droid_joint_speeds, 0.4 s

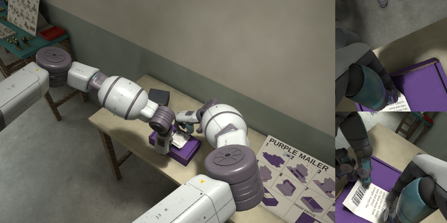R joints 111 17 -127 62 -24 47 100, 803 8 892, -4 0 -100, -3 100 0, 5, tips 21 40 153, 24 76 155, 9 55 93. L joints 103 27 -107 97 75 -64 -91, 722 23 893, 70 9 -71, 67 26 70, 0, tips 21 -51 153, 25 -67 155, 9 -56 80. Torso joints 514. Base. Camera 224 -346 1809, 52 41 -75, 64 -76 3

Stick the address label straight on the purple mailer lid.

[-0.08, -0.04, 0.03, -0.12, 0.00, 0.03, -0.05, 0.96, -0.001, 0.005, -0.001, 0.000, 0.000, 0.000, 0.000, 0.000, 0.000, 0.00, -0.01, 0.00, -0.02, 0.01, 0.00, -0.01, 1.00, 0.000, 0.000, 0.000, 0.000, 0.000, 0.000, 0.000, 0.000, 0.000, -0.001, 0.000, 0.000, 0.000]
